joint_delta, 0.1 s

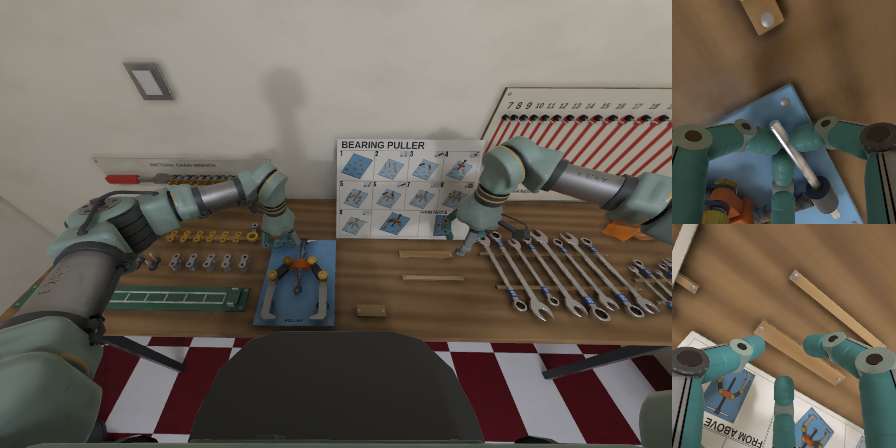R joints 92 57 -94 104 -123 105 97, 493 -327 101, 0 0 -100, -11 99 0, 37, tips 0 -26 147, 23 13 147, -23 13 147. L joints 78 31 -88 88 -133 103 27, 553 160 13, 0 0 -100, 100 2 0, 9, tips 0 15 132, 9 -6 130, -9 -6 131. Torso joints 328. Base. Head 0 46. Camera 122 -1 564, 69 0 -73, 0 -100 0

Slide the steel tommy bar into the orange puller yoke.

R500500500500500500500501t500500500i500501500m500500500 L503482500496498505511496t500498499i499502500m501502499 B500500500
